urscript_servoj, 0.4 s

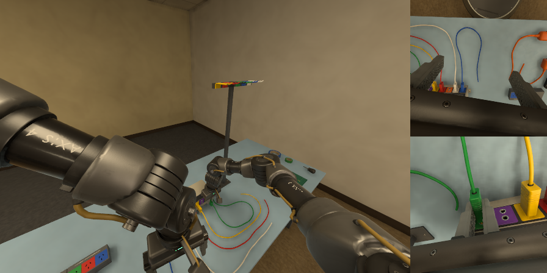R joints 75 30 -100 63 -60 -7 112, 636 -305 48, 15 3 -99, -20 98 0, 13. L joints 135 -14 -110 120 -41 23 -134, 315 -56 329, 0 0 -100, 0 100 0, 110. Torso joints 788. Base. Head -25 26. Camera 139 -39 755, 81 -39 -44, -43 -90 0
servoj([1.3133, 0.5197, -1.7534, 1.1051, -1.0441, -0.1247, 1.9518]) # right
rq_move(225) # right
servoj([2.3483, -0.2417, -1.9252, 2.0958, -0.7229, 0.3977, -2.3378]) # left
rq_move(0) # left
set_torso([0.788])
set_base([0.000, 0.000, 0.0000])
set_head([-0.4426, 0.4532])

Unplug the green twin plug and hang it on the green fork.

servoj([1.3312, 0.6991, -1.7084, 1.4344, -1.0918, -0.2363, 2.0503]) # right
rq_move(255) # right
servoj([2.3449, -0.2404, -1.9301, 2.0917, -0.7223, 0.3986, -2.3444]) # left
set_base([0.000, 0.000, -0.0015])
set_head([-0.4437, 0.4557])
